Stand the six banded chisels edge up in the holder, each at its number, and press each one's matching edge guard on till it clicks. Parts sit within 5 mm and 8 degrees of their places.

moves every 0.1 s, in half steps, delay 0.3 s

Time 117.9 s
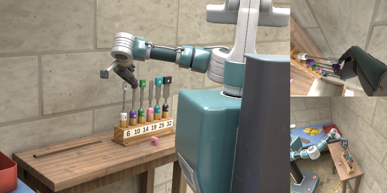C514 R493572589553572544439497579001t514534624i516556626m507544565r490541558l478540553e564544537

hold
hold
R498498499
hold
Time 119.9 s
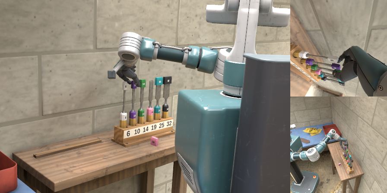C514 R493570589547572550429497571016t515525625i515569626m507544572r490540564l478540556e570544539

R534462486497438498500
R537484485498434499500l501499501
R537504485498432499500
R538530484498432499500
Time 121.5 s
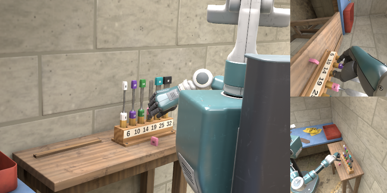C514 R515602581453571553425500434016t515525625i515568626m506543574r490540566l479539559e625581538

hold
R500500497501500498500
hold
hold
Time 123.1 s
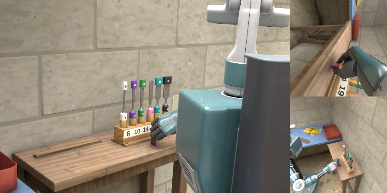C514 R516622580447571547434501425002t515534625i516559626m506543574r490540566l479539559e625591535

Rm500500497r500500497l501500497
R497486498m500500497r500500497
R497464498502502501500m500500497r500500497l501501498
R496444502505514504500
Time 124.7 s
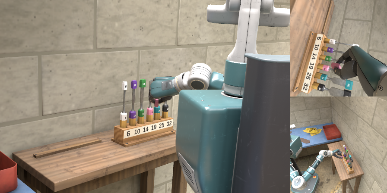C514 R516584587490558581400495492001t515535624i516557626m506545565r490541558l478542552e622576540

R469450550484564498500
R466466547484556495500e383440498
R470478542486548495500e395448489
R480492530490534497500
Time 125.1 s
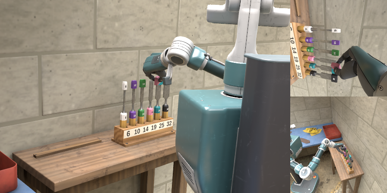C514 R514566595524565572408492538001t515535624i516557626m506545565r490541558l478542552e601565545

R488508516494520498500
R495512506
hold
R501504498500500500500
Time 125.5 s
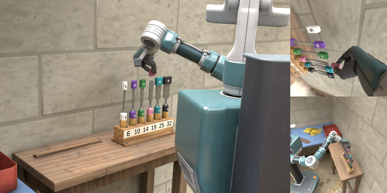C514 R509561603547570554425499566001t515535624i516557626m506545565r490541558l478542552e580555544

hold
hold
R500506497502498504500
R501512498502496507500
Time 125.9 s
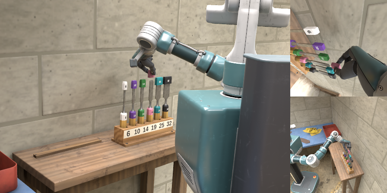C514 R509563604549571551428500569001t515535624i516557626m506545565r490541558l478542552e578555543

R503516500502498507500
R500514500
R497516498
R498514496
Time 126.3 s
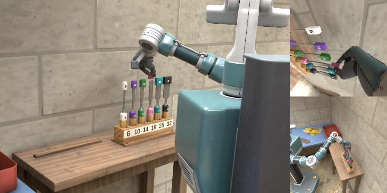C514 R509565604546572552427497568001t515535624i516557626m506545565r490541558l478542552e580557544

R500510497
hold
hold
hold
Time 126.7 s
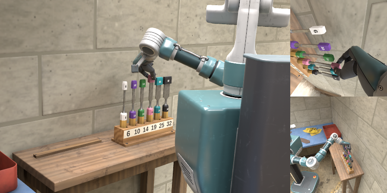C514 R509568604545572553427497568001t515535624i516557626m506545565r490541558l478542552e581559544

R498508496500498500500
R499518494
R501524496t502508498r500501500
R500520497
R497512498
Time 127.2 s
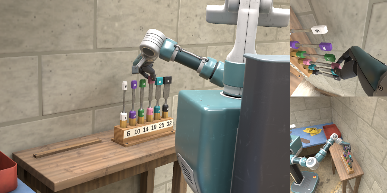C514 R509569604545572553426497567001t515535624i516557626m506545565r490541558l478542552e582560544

R497508498
R497496500498506499500
R497484500498512499500
R497482498500512500500
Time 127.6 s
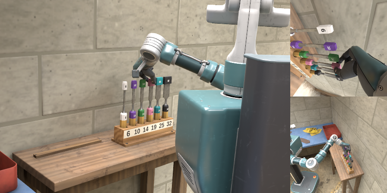C514 R509572603545572553426496567001t514535624i516558626m506545565r490542558l479542552e582562545

hold
hold
hold
hold
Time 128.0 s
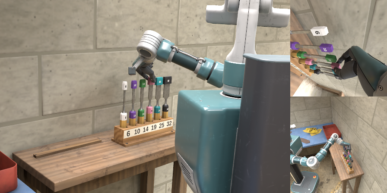C514 R509570604548572550431497572001t516535624i516558626m506545565r490542558l479542552e580560544

R500508497500498500500t501504499i501496499
R500514497500496500500t499500500i500499500
R500514497500496500500t500499500i500501500
Rt500498500i500501500
Rt501498500i500502500
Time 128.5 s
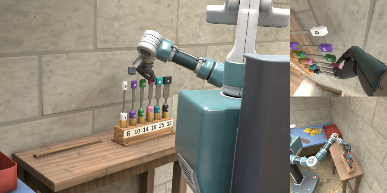C514 R509570604548572550430496572001t516535624i516558626m506545565r490542558l479542552e580560544

Rt500497500i499503500
Rt500492500i499509500m500500502r500499502l500499502
Rt500494500m500501504r500497504
Rt500496500m500499506r500499506l501498503
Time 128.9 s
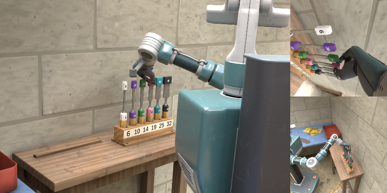C514 R509572604547572551429496571005t515533624i516559626m506545565r490542558l479542552e581561544

R500494497i500502499m500500504r500500505l501498503
R500478497l500500502
R503462492m500500502r500500502l500500502
R517456475r500500502l500500502e514474501
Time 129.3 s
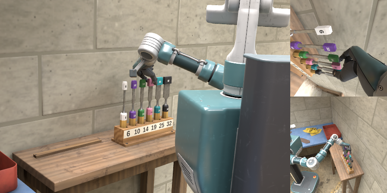C514 R509572604547572551429496571015t515526624i515568626m506545569r490540562l478540555e581561544

R536462454t500496500i500504500m500500502
R562462429t500490500i500509500m500500502l500500502
R578462416498500499500t500489500i500510500
R574464421m500499501
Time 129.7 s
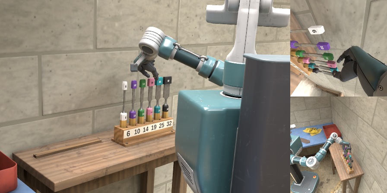C514 R511566602547572551429496570016t515526624i515569625m506544572r490540565l478539558e582558544

R556472437t500497500l501500500
R528484464
hold
hold
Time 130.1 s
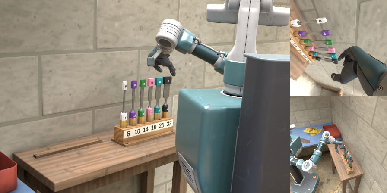C514 R525558588547572551429496570031t515515624i515579625m506544574r490540566l478539559e594556545

hold
hold
hold
hold
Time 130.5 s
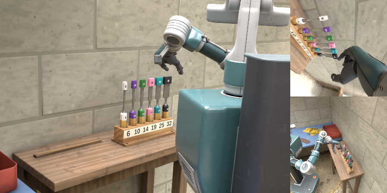C514 R528557583547572551429497570032t515514624i515579625m507544574r490540566l479539559e597556545

hold
hold
hold
hold
